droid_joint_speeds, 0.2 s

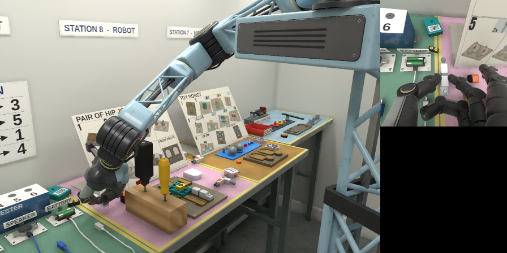R joints -6 106 57 107 29 -82 24, 480 482 59, 57 13 -81, 33 -94 8, 12, tips 0 -17 176, 30 90 178, 0 19 180, -30 -25 119. Torso joints 819. Camera -384 599 510, 87 -42 -27, -43 -90 1

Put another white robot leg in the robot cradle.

[-0.05, -0.08, 0.11, -0.04, 0.12, 0.00, -0.08, 1.00, 0.000, 0.000, 0.000, 0.000, 0.000, 0.000, 0.000, 0.000, 0.000, 0.000, 0.000, 0.000, 0.002]
